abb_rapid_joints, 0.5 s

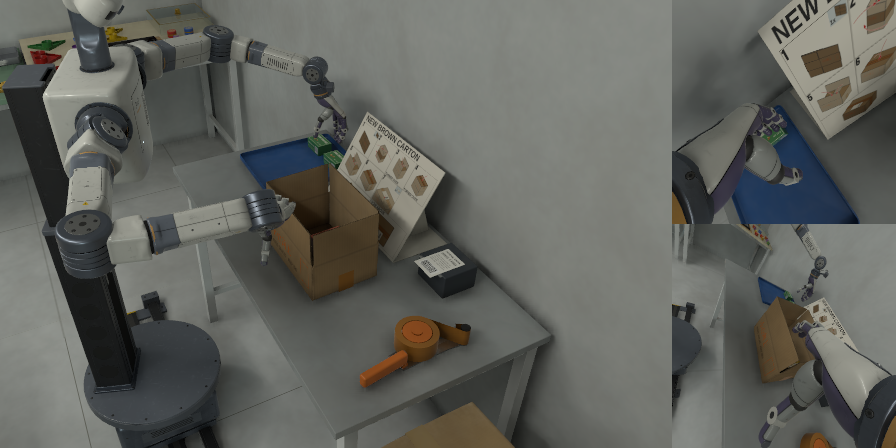R joints 42 86 -44 104 130 -68 -70, 430 -351 284, 3 17 -99, 20 96 17, 96, tips 15 -36 106, 21 130 107, 4 131 108, -13 130 104, -31 125 83. L joints 82 47 -94 68 87 -62 39, 647 326 169, -33 -25 -91, -90 -20 38, 73, tips 15 -3 124, 21 -90 125, 4 -91 125, -13 -91 122, -28 -93 108. Torso joints 744. Base. Camera 428 -1485 1154, 11 80 -59, 99 -13 0
T_ROB_R: MoveAbsJ [42.3,86.1,-44.5,104.4,130.1,-68.4,-69.9], vmax, fine, tool0;
T_ROB_R: g_MoveTo 96.0;
T_ROB_R: Set_thumb [14.7,-36.1,106.3];
T_ROB_R: Set_index [21.1,130.1,107.1];
T_ROB_R: Set_middle [3.5,130.7,108.1];
T_ROB_R: Set_ring [-12.7,130.3,104.3];
T_ROB_R: Set_little [-30.8,125.1,83.3];
T_ROB_L: MoveAbsJ [82.0,47.2,-94.3,67.9,86.9,-61.6,38.8], vmax, fine, tool0;
T_ROB_L: g_MoveTo 72.8;
T_ROB_L: Set_thumb [15.0,-2.8,124.5];
T_ROB_L: Set_index [21.3,-90.3,125.5];
T_ROB_L: Set_middle [4.2,-91.0,125.2];
T_ROB_L: Set_ring [-12.8,-90.9,122.0];
T_ROB_L: Set_little [-27.6,-93.1,107.8];
Set_torso [744.3];
Set_base [0.0,0.0,0.0];

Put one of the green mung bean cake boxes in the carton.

T_ROB_R: MoveAbsJ [42.2,86.3,-44.5,104.5,130.4,-68.3,-70.2], vmax, fine, tool0;
T_ROB_R: Set_thumb [14.6,-36.2,106.2];
T_ROB_R: Set_index [21.0,130.3,107.2];
T_ROB_R: Set_middle [3.6,130.8,108.4];
T_ROB_R: Set_little [-30.8,125.2,83.3];
T_ROB_L: MoveAbsJ [77.4,41.2,-97.4,53.7,75.2,-53.7,43.5], vmax, fine, tool0;
T_ROB_L: g_MoveTo 72.9;
T_ROB_L: Set_index [21.3,-90.4,125.5];
T_ROB_L: Set_middle [4.2,-91.3,125.2];
T_ROB_L: Set_ring [-12.7,-91.1,122.0];
T_ROB_L: Set_little [-27.7,-93.2,107.9];
